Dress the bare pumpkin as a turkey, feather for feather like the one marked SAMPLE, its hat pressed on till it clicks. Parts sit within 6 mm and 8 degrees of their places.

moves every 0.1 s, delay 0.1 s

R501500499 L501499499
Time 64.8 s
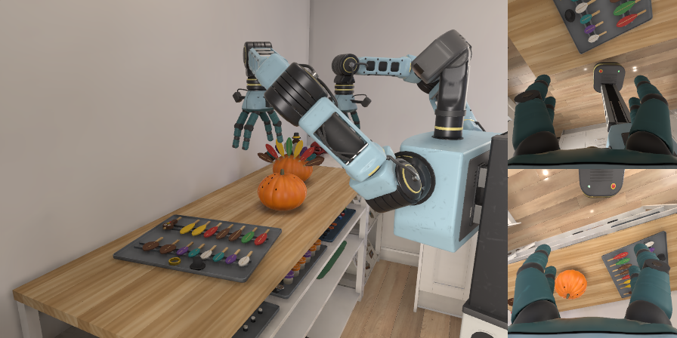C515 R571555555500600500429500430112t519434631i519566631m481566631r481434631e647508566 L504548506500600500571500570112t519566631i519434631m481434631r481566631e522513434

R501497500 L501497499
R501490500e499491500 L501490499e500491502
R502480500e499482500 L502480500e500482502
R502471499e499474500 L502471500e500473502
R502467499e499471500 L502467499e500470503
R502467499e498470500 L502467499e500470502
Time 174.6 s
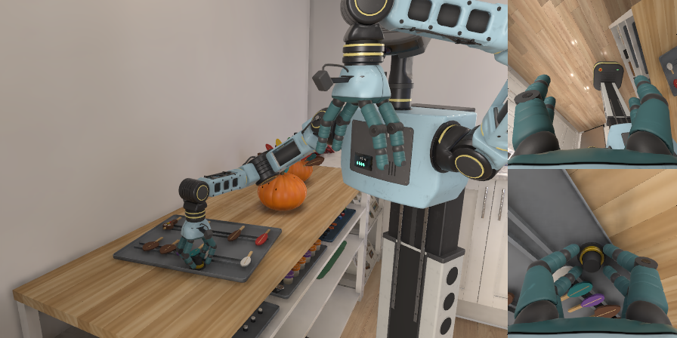C515 R457641516500600500418500442032t519475631i519523630m481524631r481476631e509586573 L542534400500600500447500585112t519566631i519434631m481434631r481566631e617499401

R501498500i500502501
R501496500m500499500
R501493500
R501491500i500502500
R496487507500506500500t500489500i500512500m500511500r500489500e496493503
R487482518500516499500i500511500
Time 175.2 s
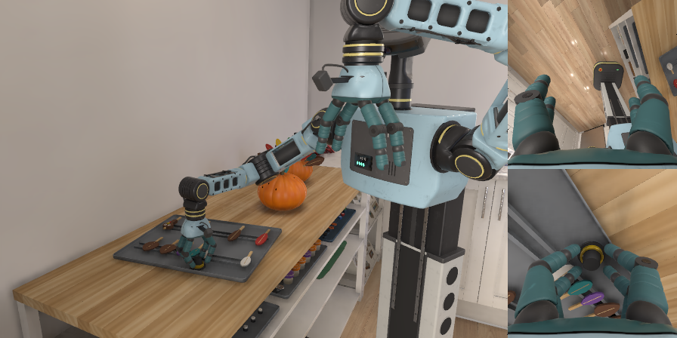C515 R457640516500600500418500442032t519476631i519524631m481524631r481475631e509585573 L542534400500600500447500585112t519566631i519434631m481434631r481566631e616499401

R474479533500529498500
R461481546500540498500r500496500
R453484555500545499500
R451486556500547500500
R456488552500544501500
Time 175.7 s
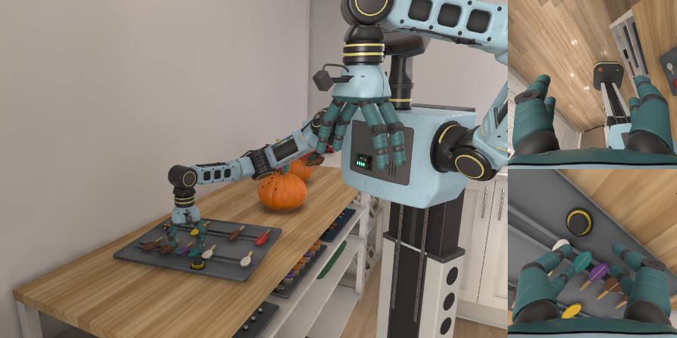C515 R447633528502600500403502476053t519465631i519535631m481535631r481465631e506581575 L542534400500600500447500585112t519566631i519434631m481434631r481566631e617499401

R464490544501539502500
R474495534501532502500
R482499524501524502500
R490502514501516501500
R495503508501509501500
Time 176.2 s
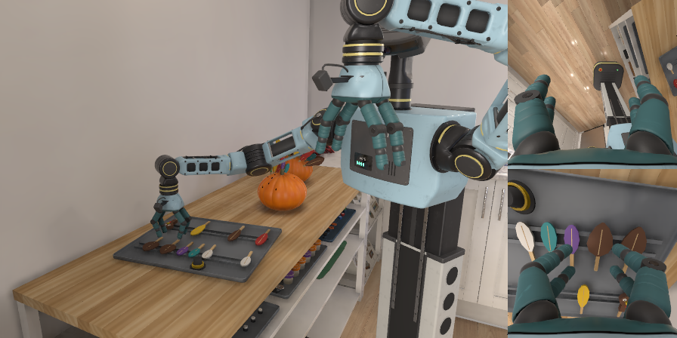C515 R432630545501600499403501526054t519465631i519535631m481535631r481465631e503577573 L542534400500600500447500585112t519566631i519434631m481434631r481566631e617499401

R499501503
hold
hold
hold
hold
hold
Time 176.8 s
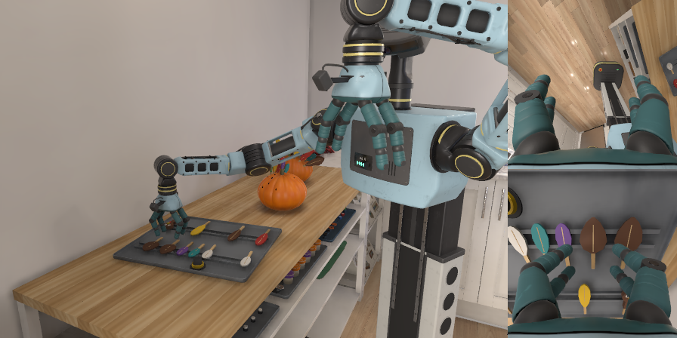C515 R431631546500600500406500533054t519465631i519535631m481535631r481465631e503577573 L542534400500600500447500585112t519566631i519434631m481434631r481566631e617499401

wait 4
R502506500500501500500
R501514500
R501521500500502500500
R501524500
R501522500
R501520500
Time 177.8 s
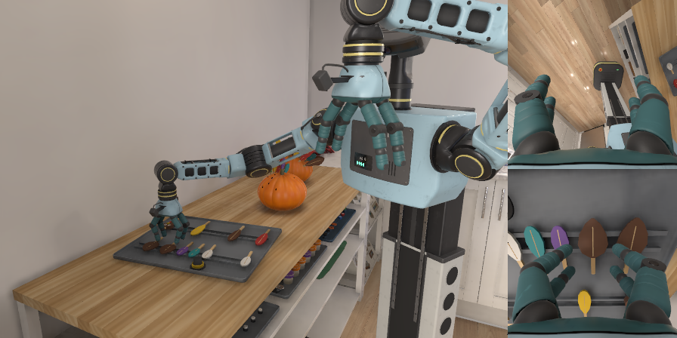C515 R431637546500600500406500535054t519465631i519535631m481535631r481465631e503578571 L542534400500600500447500585112t519566631i519434631m481434631r481566631e617499401

R501514500
R502510500
R502506500
hold
hold
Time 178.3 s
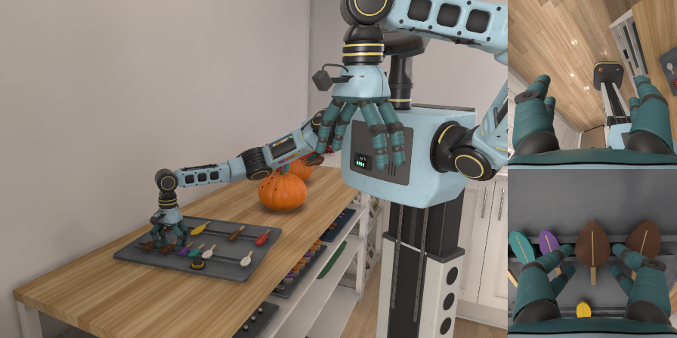C515 R431643546500600500406500535054t519465631i519535631m481535631r481465631e504580570 L542534400500600500447500585112t519566631i519434631m481434631r481566631e617499401

hold
Rt500505500i500495500m500495500r500505500
hold
Rt500505500i500495500m500495500r500505500
Rt500500501i500499500m500494500r500505500
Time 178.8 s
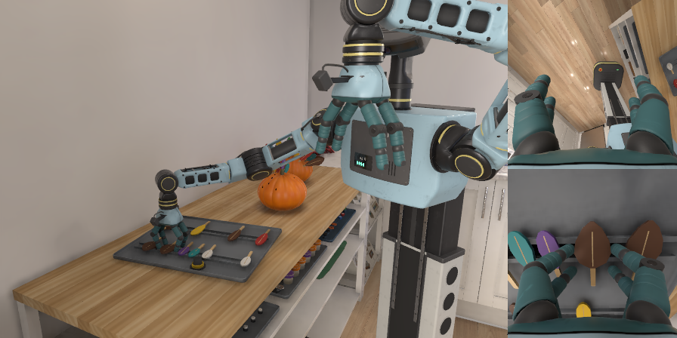C515 R431643546500600500406500535048t519469631i519532631m481532631r481469631e504580570 L542534400500600500447500585112t519566631i519434631m481434631r481566631e617499401

Rt500499500m500494500r500505500
Rm500494500r500505500
Rm500494499r500505500
Rm500494500r500505500
Rm500494500r500505500
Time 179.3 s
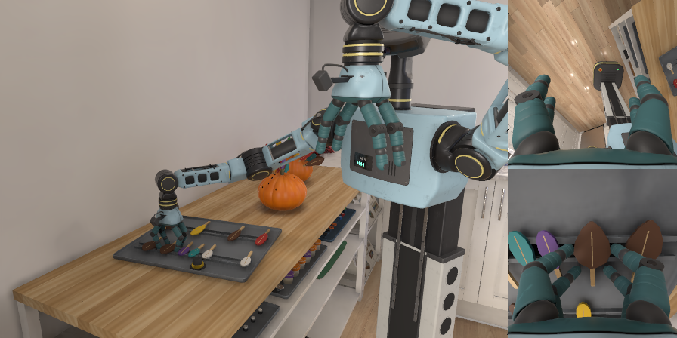C515 R431643546500600500406500535049t519468631i519532631m481524631r481475631e504580570 L542534400500600500447500585112t519566631i519434631m481434631r481566631e617499401

Rm500495500r500505500
Rm500494500r500505500
Rm500494500r500505500
Rm500495500r500505500
Rm500494500r500505500
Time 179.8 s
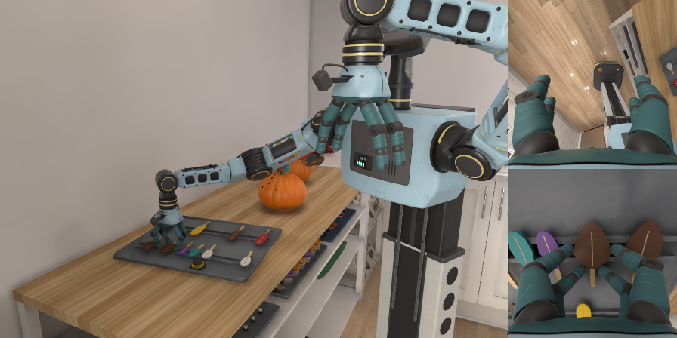C515 R431643546500600500406500535049t519468631i519532631m481515631r481482631e504580570 L542534400500600500447500585112t519566631i519434631m481434631r481566631e617499401

Rm500494500r500505500
Rm500494500r500505500
Rm500494500r500505500
Rm500494500r500505500
Rt500508499i500487498m500488495r500511496
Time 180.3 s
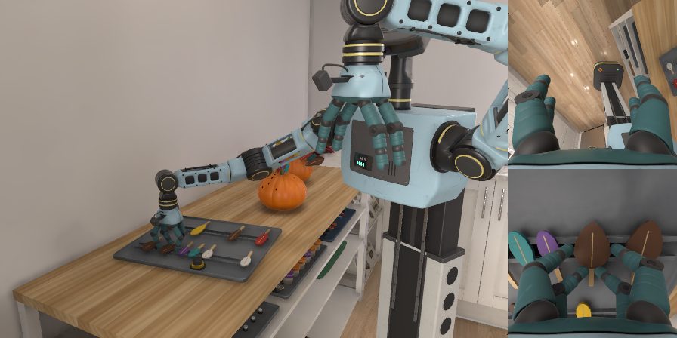C515 R431643546500600500406500535049t519468631i519532631m481509632r481488631e504580570 L542534400500600500447500585112t519566631i519434631m481434631r481566631e617499401

Rt500516496i500475493m500478487r500522488
Rt500523493i500466487m500469478r500530480
R501496500t500516496i500477493m500478486r500522487
R501493500t500514497m500479487r500520489
R501488500
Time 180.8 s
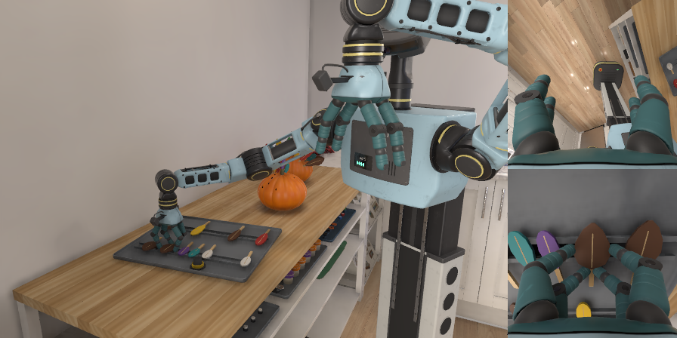C515 R431643546500600500406500535043t519470630i519529631m481508631r481490630e504580570 L542534400500600500447500585112t519566631i519434631m481434631r481566631e617499401

R502484500
R502482500
R502481500
R501486501
hold
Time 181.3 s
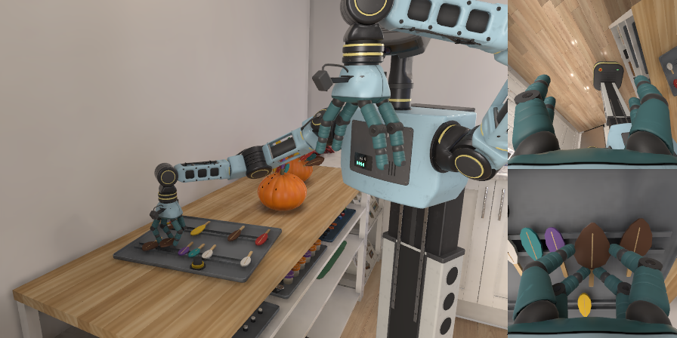C515 R431637546500600500406500535043t519470630i519529631m481508631r481490630e504579571 L542534400500600500447500585112t519566631i519434631m481434631r481566631e617499401

hold
hold
hold
R510490507495505500500
R520481516490510499500
R532475527484514498500e528497555
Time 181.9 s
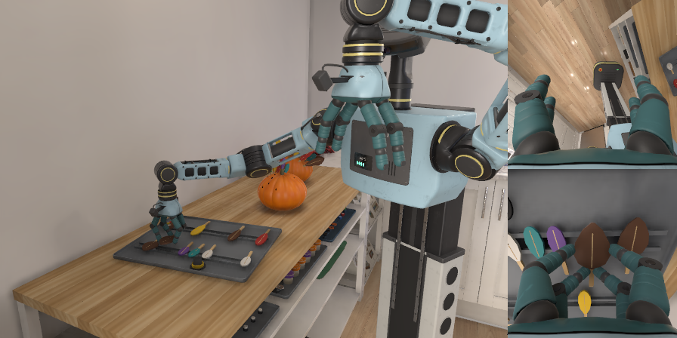C515 R431635547500600499407501536043t519470630i519529631m481508631r481490630e504578572 L542534400500600500447500585112t519566631i519434631m481434631r481566631e617499401

R539473534480516497500t500516496i500474492m500477487r500523488
R542474536479516497500t500519495i500471490m500474484r500526485
R542475534480515497500t499521494i500468488m500471482r500528483
R542475531482514497500
R543475531483513497500
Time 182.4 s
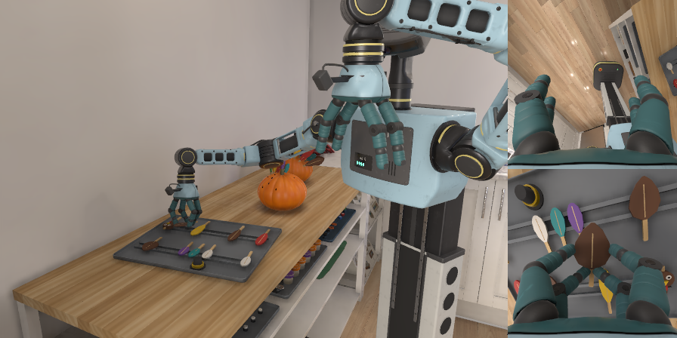C515 R444626558499597475416513553043t519470630i519529631m481508631r481490630e517576595 L542534401500600500447500585112t519566631i519434631m481434631r481566631e616499401

R549473535483515498500
R556470543483518498500
R563468551483521499500
R567467557484523500500
R570469558484525501500e581523497
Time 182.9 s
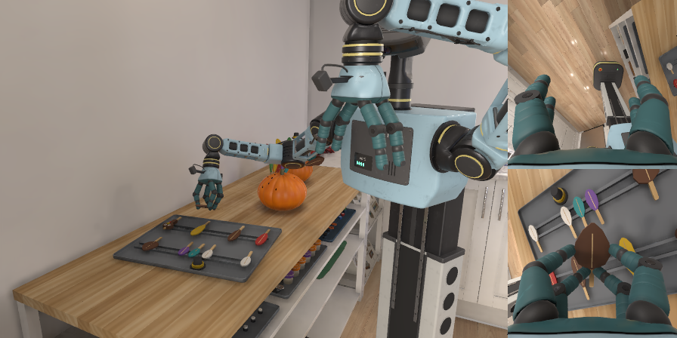C515 R462616571493588453429528564043t518470630i519529631m481508631r481490630e541582606 L542534400500600500447500585112t519566631i519434631m481434631r481566631e616499401

R570470558485527502500e581515493
R570471558486528503500e578511486
R570471558486529505500e571511478
R570473559486530506500e564511472
R571476559485532507500e557510468
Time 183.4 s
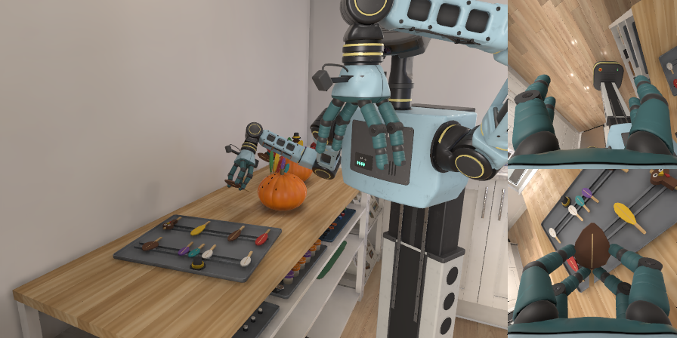C515 R488604594470576443453541578043t518470630i519529631m481508631r481490630e572590603 L542534400500600500447500585112t519566631i519434631m481434631r481566631e616499401

R570479560484533508500
R570482561484535510500
R568486563483536511500
R567490564483537513500
R566494566482538514500
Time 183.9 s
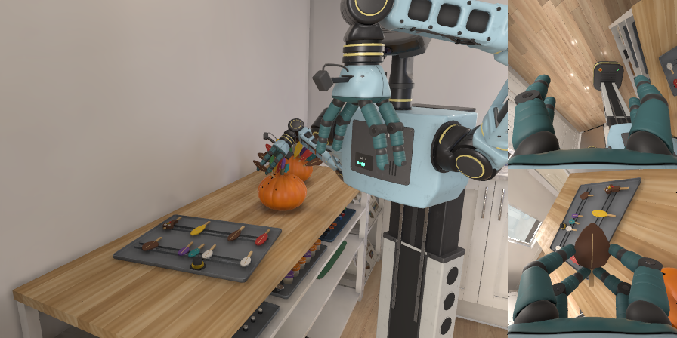C515 R513595617436558450484554583043t518470630i519529631m481508631r481490630e591593590 L542534400500600500447500585112t519566631i519434631m481434631r481566631e616499401

R564499567482539515500i500468487m500472483r500527484
R562505568482541516500
R559511569483542517500
R555518570484543519500
R550524570485543519500
